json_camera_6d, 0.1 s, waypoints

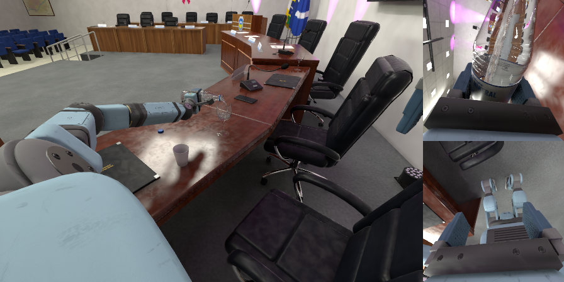R 264 -1 199, 0 82 57, 59 46 -67, 94. L -67 -223 1012, 30 -54 79, 8 84 54, 62. Camera 1457, 0 -82 -57
{"right": {"position": [0.264, -0.001, 0.199], "rotation": [0.807, -0.334, 0.487, 0.590, 0.456, -0.666], "gripper": 0.094}, "left": {"position": [-0.067, -0.223, 1.012], "rotation": [0.950, 0.099, -0.296, 0.082, 0.835, 0.544], "gripper": 0.062}}

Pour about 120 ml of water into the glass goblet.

{"right": {"position": [0.264, -0.001, 0.198], "rotation": [0.807, -0.334, 0.487, 0.590, 0.457, -0.665], "gripper": 0.094}, "left": {"position": [-0.067, -0.224, 1.011], "rotation": [0.950, 0.103, -0.294, 0.078, 0.835, 0.545], "gripper": 0.051}}
